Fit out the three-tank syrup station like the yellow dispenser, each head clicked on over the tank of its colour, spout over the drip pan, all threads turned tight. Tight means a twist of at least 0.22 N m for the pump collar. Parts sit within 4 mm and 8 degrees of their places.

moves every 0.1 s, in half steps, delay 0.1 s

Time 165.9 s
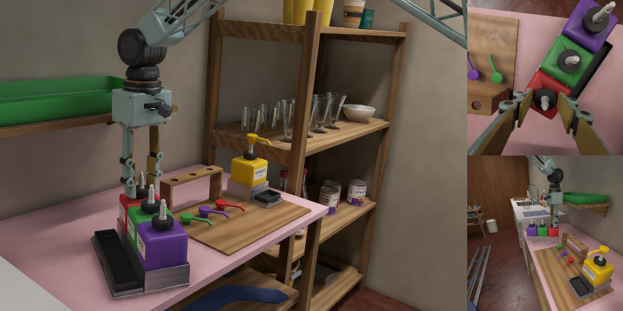C517 R449603518500600500448500415055e533456465

R500502500500418500500
R500500500500418500500
R500500500500418500500
R500500500500416500500
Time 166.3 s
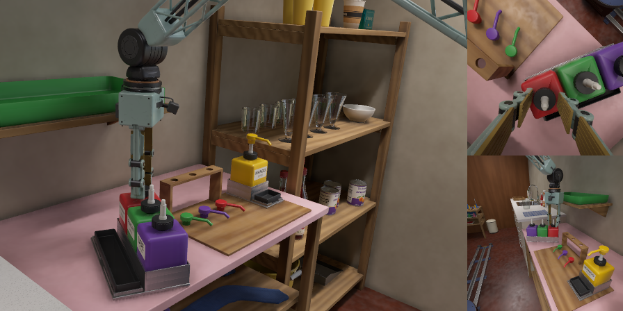C517 R449603518500600500500500400055e533456465

R500500500500416500500
R500500500500418500500
R500500500500418500500
R500500500500418500500
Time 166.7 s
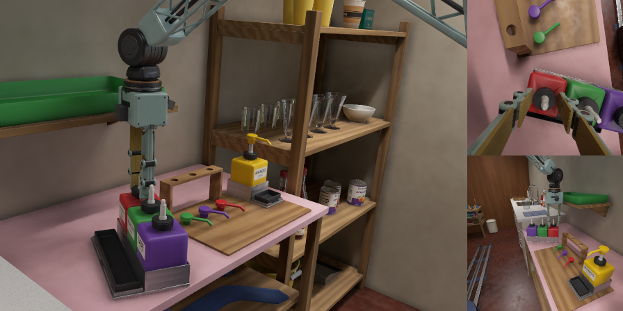C517 R449603518500600500559500419055e533456465

R500500500500418500500
R500500500500442500500
R500500500500476500500
R500500500500496500500
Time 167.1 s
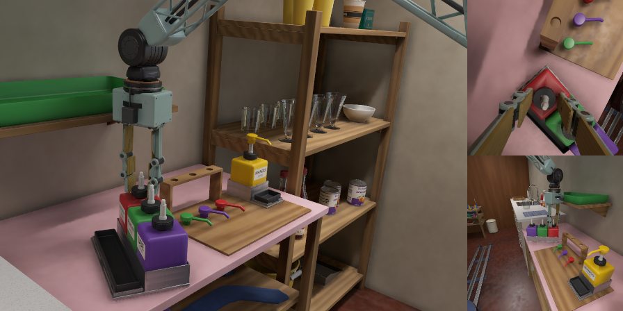C517 R449603518500600500593500464055e534455465

hold
R500500500500500500460
R500500500500500500460
R500500500500500500460
hold
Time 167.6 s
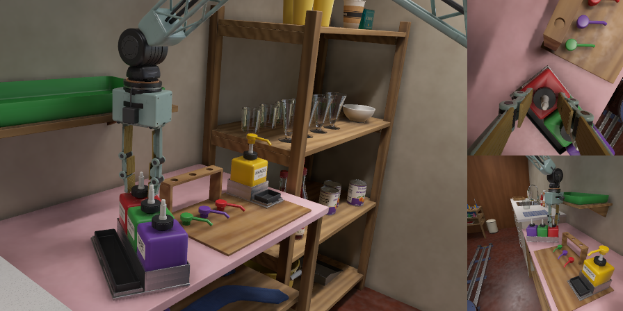C517 R449603518500600500593500464052e534456465

R501500498498500499460
R501500498498500499490
R501500498498502499490
R503500500498526499490
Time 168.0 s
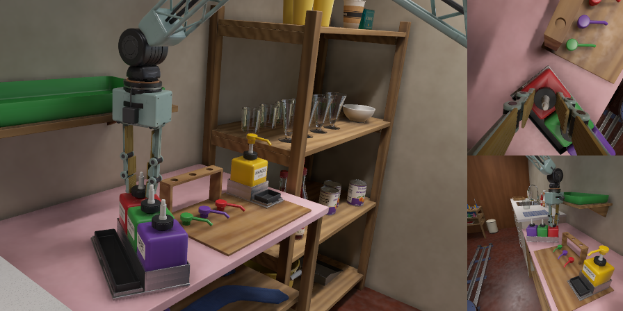C517 R449603519500600500593500464045e534455465

R503500500498558499500
R501500498498578499500
R501500498498584499500
R501500498498584499500
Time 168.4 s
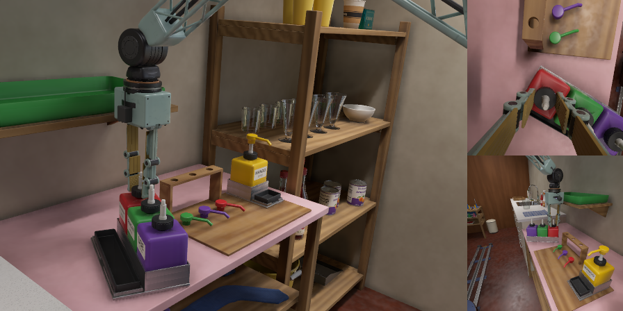C517 R449603519500600500569500428045e534456465

R503500500498584499500
R503500500498584499500
R503500500498584499500
R501500498498584499500
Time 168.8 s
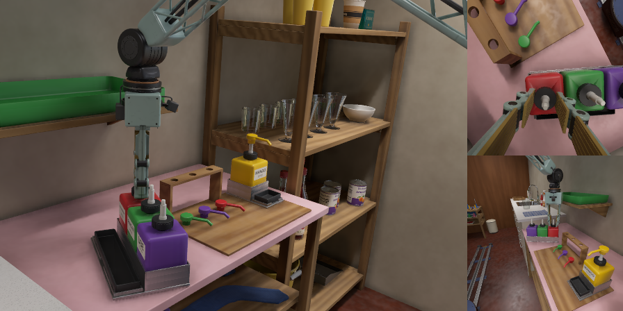C517 R449603519500600501515501401045e533456465

R502500497500584500500
R502500497500584500500
R504500498498584499500
R503500500498584499500
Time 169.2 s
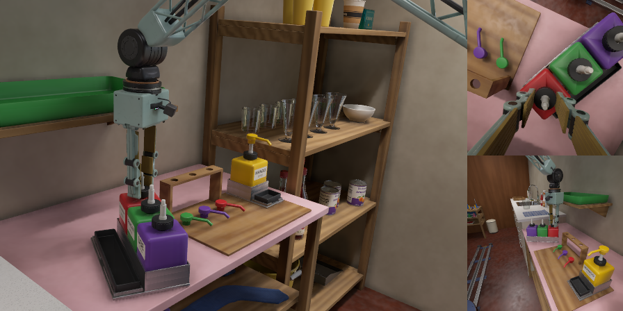C517 R449603519500600501454501411045e533456465

R504500498500582500500
R502500497500582500500
R502500497497584500500
R502500497497584500500
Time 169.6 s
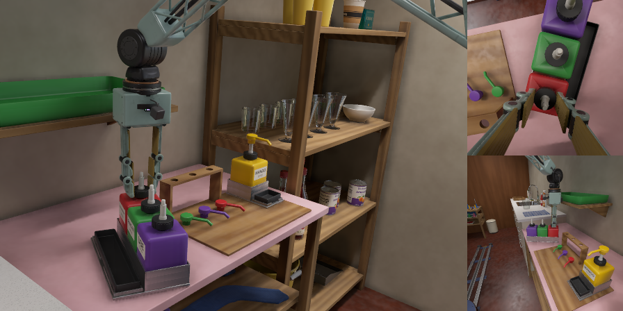C517 R449604519500600501408501462045e533456465

R502500497499584502500
R502500497500584500500
R502500497499584502500
R502500497499584502500
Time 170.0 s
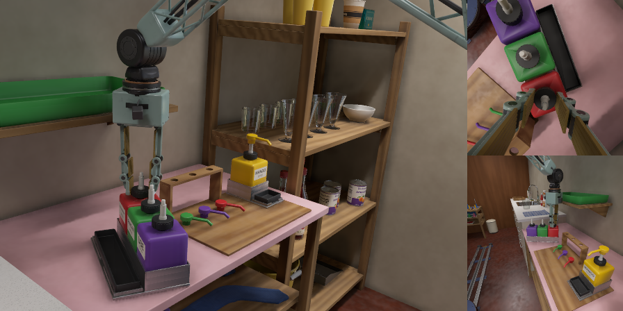C517 R449604519501600500403500523045e533456465

R501500498499584502500
R501500498500584500500
R501500498500584500500
R502500497502582501500
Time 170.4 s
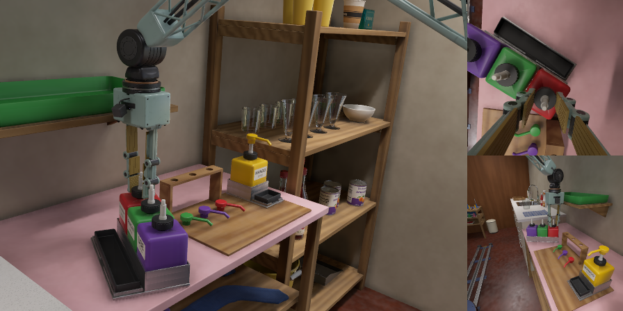C517 R449604519501600500434501575045e533457465

R501500498502584501500
R501500498502584501500
R501500498502584501500
R501500498502576501500
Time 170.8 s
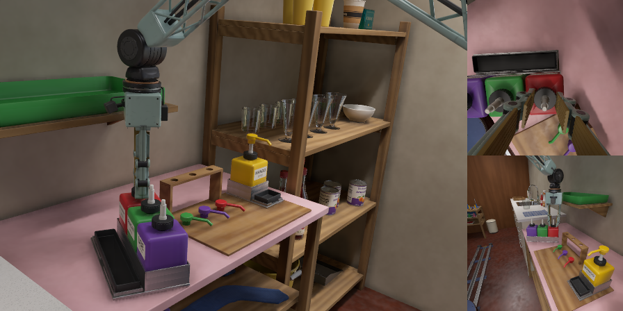C517 R449604519500600500489500599045e533456466

R501500498500548500500
hold
R501500498498506499500
hold
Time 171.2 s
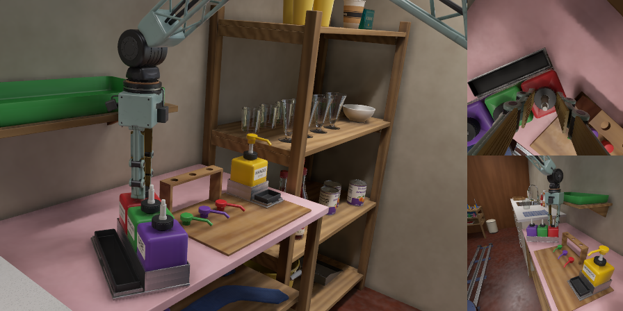C517 R449604519500600500510500600044e533456465

hold
R500500497500520500500
R501500498500534500500
R501500498500526500500
hold
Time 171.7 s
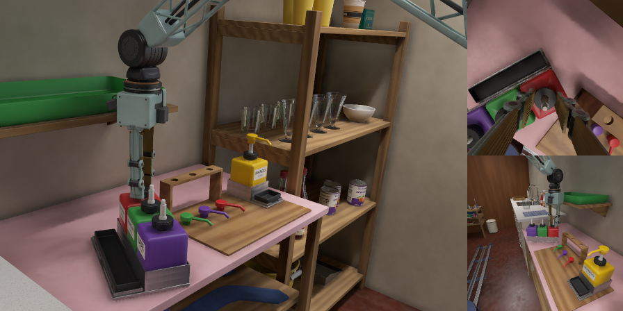C517 R449604519500600500521500598044e533456465

R498500499
hold
R498500499500506500510
R498500499500506500506
hold
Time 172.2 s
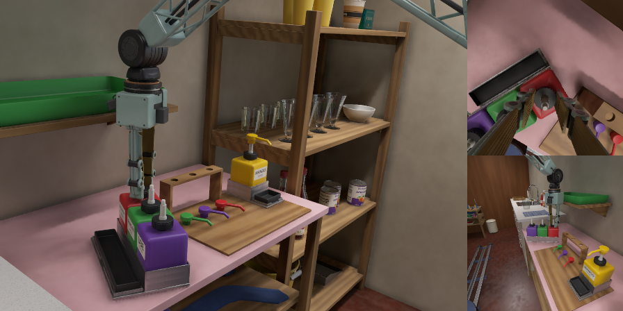C517 R449604518500600500524500597045e533456465

hold
R500496500500500500500
R502478501500480500500
R502456501500456500500
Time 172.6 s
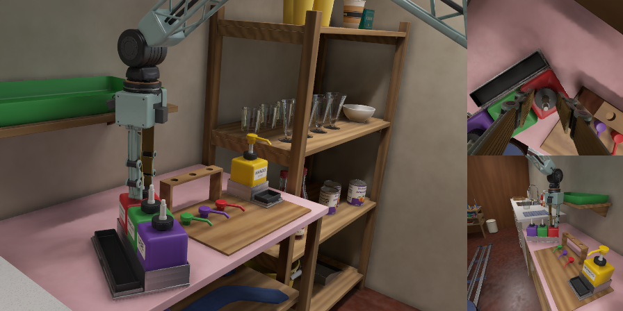C517 R449603518500600500523500597050e533456465

R502436501498438499500
R500432503498428499500
R510440510498422499500
R519454521500422500500
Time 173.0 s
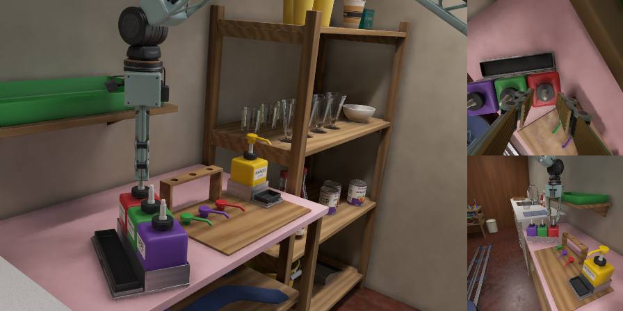C517 R450589519500600500468500595050e538448463

R533474536500424500500
R542490547498426499500
R547504553498426499500
R547510553498426499500
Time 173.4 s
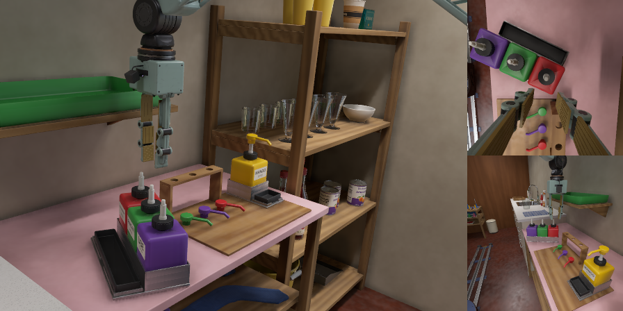C517 R457585527500600500427500568050e542445466

R547516550500426500500
R543522549500428500500
R544524548501428498500
R544526548501428498500
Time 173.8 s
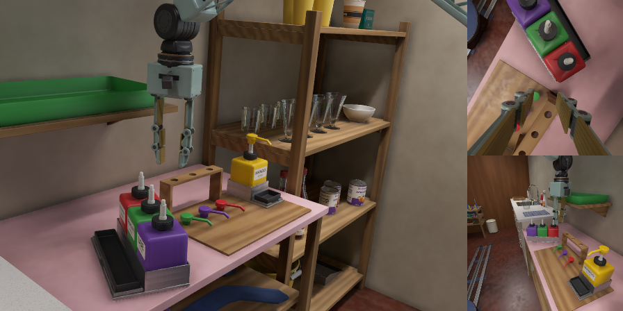C517 R466589538500600499402500520050e547446474

R545530549501426498500
R545528549500426500500
R544528548502428501500
R544526548503426500500
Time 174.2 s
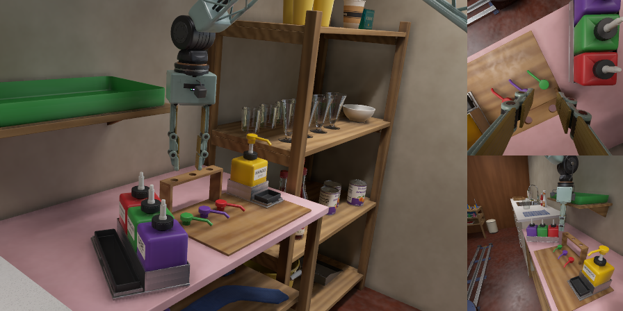C517 R476595548500600499406500465050e551449481

R542528547503426500500
R537534540501426498500
R534552535501438498500
R526576528500462500500
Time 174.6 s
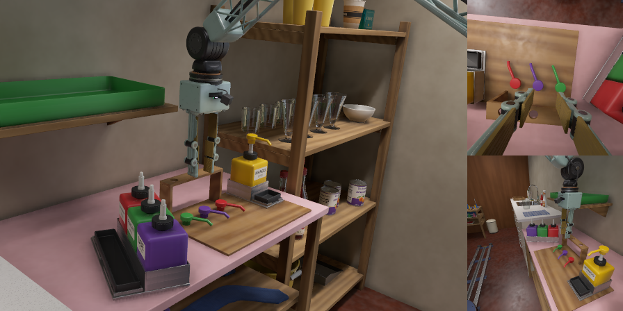C517 R486604558500600499442500419050e554453489

R518586519502484501500
R510580510503496500500
R502552501503500500500
R498524499
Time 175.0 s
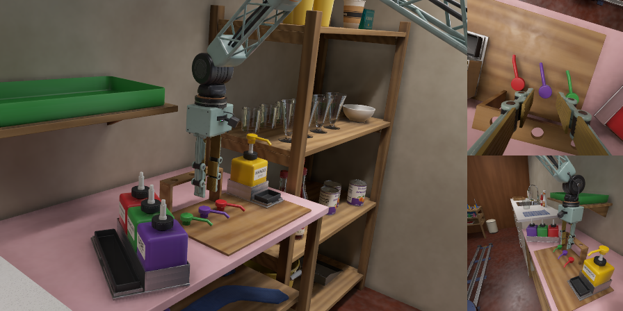C517 R488620561501600499448500414050e552463495

hold
hold
hold
R500520500
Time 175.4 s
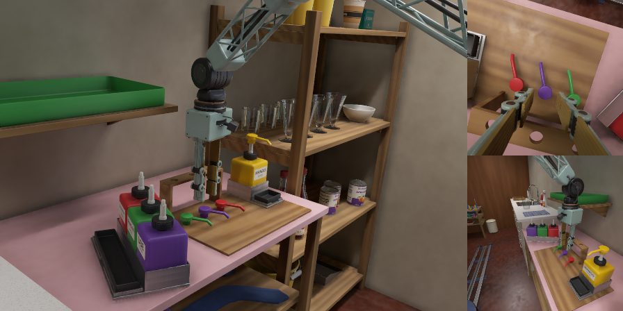C517 R488620561500600500448500415050e552463494

R500538500
R500550500
R500544500
R500534500
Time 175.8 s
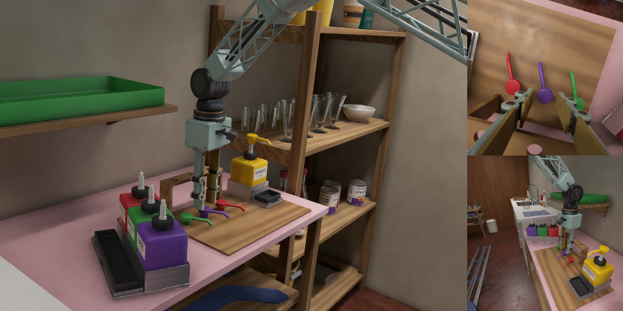C517 R488628561501600500448500415050e551467496

R500528500
R500514500
R500504500
hold
